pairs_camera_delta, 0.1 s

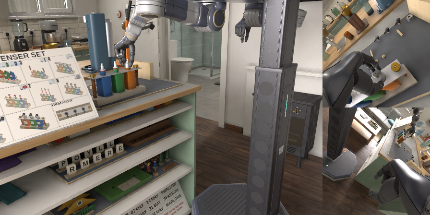R 511 -415 1673, 3 95 31, -67 25 -70, 18, tips 15 24 124, 15 70 126, 7 43 74, -10 40 66, -21 39 59. L -161 -210 1302, 3 95 30, 74 18 -65, 25, tips 16 -27 124, 24 -67 125, 6 -66 125, -10 -41 58, -21 -41 53. Base. Camera 1247, -3 -95 -32

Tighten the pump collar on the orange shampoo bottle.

R: position x=+0 y=+0 z=+1 grip=-1 thumb thumb_x=+0 thumb_y=+0 thumb_z=+0 index index_x=+0 index_y=+0 index_z=+0 middle middle_x=+0 middle_y=+0 middle_z=+0 ring ring_x=+0 ring_y=+0 ring_z=+0 little little_x=+0 little_y=+0 little_z=+0 | L: position x=-1 y=+0 z=+1 rotation rx=+1.0 ry=+16.6 rz=+5.4 grip=-15 thumb thumb_x=+0 thumb_y=-15 thumb_z=-4 index index_x=-1 index_y=+8 index_z=-2 middle middle_x=+0 middle_y=+8 middle_z=-3 ring ring_x=+0 ring_y=-1 ring_z=-2 little little_x=+0 little_y=-1 little_z=-1 | base forward=+0 left=+0 turn_left=+0.0
